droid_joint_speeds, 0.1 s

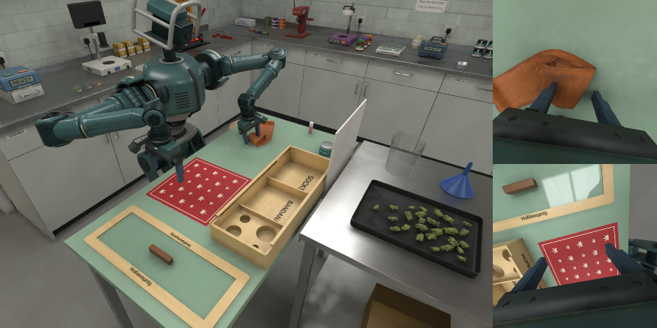R joints 135 82 -121 123 -78 98 -50, 338 -355 173, 0 0 -100, -100 -1 0, 110. L joints 102 44 -120 136 -102 80 78, 305 194 21, 4 19 -98, -24 -95 -19, 66. Torso joints 404. Base. Camera 982 -828 763, -46 66 -59, 82 57 0

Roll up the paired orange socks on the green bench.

[-0.01, -0.02, -0.01, -0.02, 0.00, -0.01, -0.01, 0.00, -0.01, -0.01, 0.00, -0.04, 0.00, -0.01, -0.03, 0.40, -0.001, 0.000, 0.000, 0.00]
